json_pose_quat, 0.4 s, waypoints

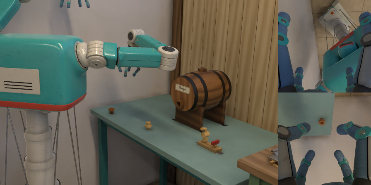R 425 -313 291, 19 28 -94, -6 96 27, 60, tips 0 -39 123, 35 0 122, 0 35 122, -35 0 122. L 351 -57 641, 0 0 -100, 0 -100 0, 126, tips 0 73 123, 73 0 123, 0 -73 123, -73 0 123. Base. Camera -1355 -784 705, 94 21 -28, 22 -97 1
{"right": {"position": [0.425, -0.313, 0.291], "rotation": [0.100, -0.017, 0.985, 0.138], "gripper": 0.060, "thumb": [0.000, -0.039, 0.123], "index": [0.035, 0.000, 0.122], "middle": [0.000, 0.035, 0.122], "ring": [-0.035, 0.000, 0.122]}, "left": {"position": [0.351, -0.057, 0.641], "rotation": [0.001, 1.000, 0.000, 0.000], "gripper": 0.126, "thumb": [0.000, 0.073, 0.123], "index": [0.073, 0.000, 0.123], "middle": [0.000, -0.073, 0.123], "ring": [-0.073, 0.000, 0.123]}, "base": [0.000, 0.000, 0.000]}

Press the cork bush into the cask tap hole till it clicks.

{"right": {"position": [0.494, -0.235, 0.185], "rotation": [0.060, -0.036, 0.992, 0.104], "gripper": 0.069, "thumb": [0.000, -0.041, 0.123], "index": [0.042, 0.000, 0.123], "middle": [0.000, 0.042, 0.123], "ring": [-0.042, 0.000, 0.123]}, "left": {"position": [0.350, -0.057, 0.641]}}
